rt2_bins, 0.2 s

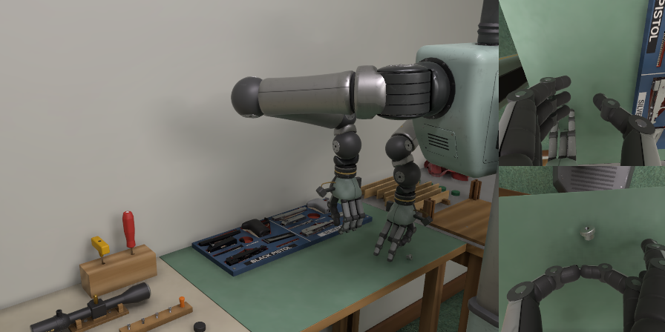R 292 -32 25, 0 -1 -100, -20 98 -1, 0, tips 0 -11 129, 23 82 143, 0 5 130, -23 86 142. L 317 176 135, 0 0 -100, 100 0 0, 29, tips 0 24 145, 23 -23 146, 0 -23 147, -23 -23 147. Base. Camera -702 999 739, 84 -44 -32, -46 -89 0

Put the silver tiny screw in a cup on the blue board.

0 131 129 139 128 127 126 255 128 128 128 128 128 128 128 128 128 128 128 128 128 128 128 128 128 128 195 128 128 128 128 128 128 128 128 128 128 128 128 128 128 128
